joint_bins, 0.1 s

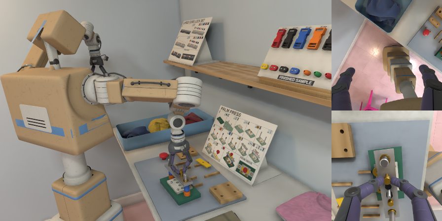R joints 89 79 -119 125 -65 -17 -6, 223 -431 893, 0 0 -100, -75 67 0, 11, tips 0 -13 145, 0 14 146. L joints 139 12 -112 87 -84 48 -111, 377 159 1237, 0 0 -100, 0 -100 0, 126, tips 0 75 146, 0 -74 147. Torso joints 589. Base. Camera -624 -977 1497, 78 55 -30, 54 -83 -10

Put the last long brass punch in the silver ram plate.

126 127 127 126 131 127 126 0 128 128 128 128 128 128 128 128 128 128 128 128 128 255 128 128 128 128 128 128 128 128 128 128
